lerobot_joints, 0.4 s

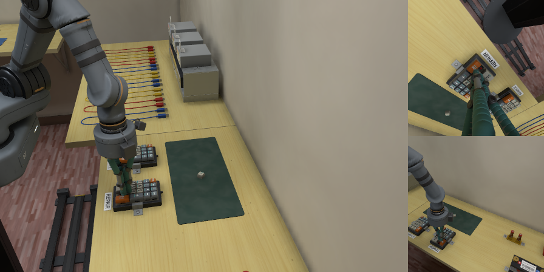R joints -48 87 29 127 -7 27 45, 396 -69 42, 1 0 -100, -100 1 -1, 2. Torso joints 776. Base. Camera 486 -831 687, 14 83 -54, 98 -18 -1
{"j1.pos": -48.3, "j2.pos": 87.0, "j3.pos": 29.2, "j4.pos": 126.8, "j5.pos": -6.8, "j6.pos": 27.5, "j7.pos": 44.6, "grip.pos": 2, "t1.pos": 776.2, "forward.pos": 0.0, "left.pos": 0.0, "turn_left.pos": 0.0}

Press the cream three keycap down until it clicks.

{"j1.pos": -48.2, "j2.pos": 86.7, "j3.pos": 27.4, "j4.pos": 127.2, "j5.pos": -7.1, "j6.pos": 28.9, "j7.pos": 44.3, "grip.pos": 21, "t1.pos": 775.0, "forward.pos": 0.0, "left.pos": 0.0, "turn_left.pos": 0.0}
